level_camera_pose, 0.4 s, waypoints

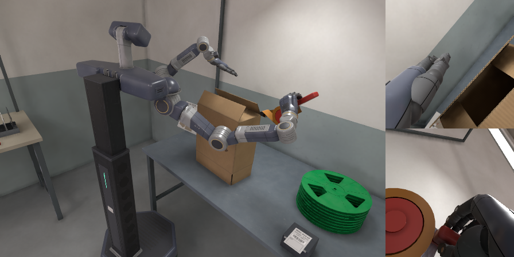R 473 395 1011, 75 16 64, -38 -69 62, 16, tips 15 30 124, 21 61 125, 4 61 125, -13 60 121, -27 59 110. L 174 395 1363, 3 100 1, -92 3 -39, 30, tips 55 -104 74, 26 -143 96, 4 -154 102, -18 -145 97, -40 -122 85. Base. Camera 996, 1 46 89, 100 -2 0
R618599503575516564462431562016t500500500i500500500m500500500r500500500l500500500 L543599591503600501408503461030t500500500i500500500m500500500r500500500l500500500 B500500500

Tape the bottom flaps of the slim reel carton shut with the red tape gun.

R618610503575516564462431561002t503531488i499486495m500495498r501493497 L542610592503600501408503460029t501499500l500500501
